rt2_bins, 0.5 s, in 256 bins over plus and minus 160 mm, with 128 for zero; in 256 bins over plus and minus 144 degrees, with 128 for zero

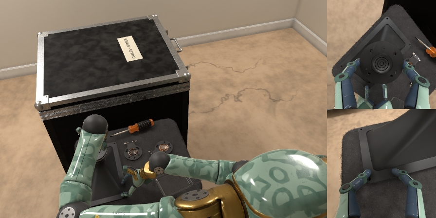R 350 305 753, 14 70 -70, 98 -20 0, 33, tips 0 -22 97, 0 21 97. L 439 364 856, 30 13 -94, 65 -75 11, 63, tips 0 38 97, 0 -37 97. Camera -203 299 1617, 70 -17 -70, -27 -96 -3

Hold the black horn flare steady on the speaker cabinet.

0 128 128 127 128 128 128 154 128 128 128 128 128 128 126 130 126 128 128 128 106 128 128 128 128 128 128
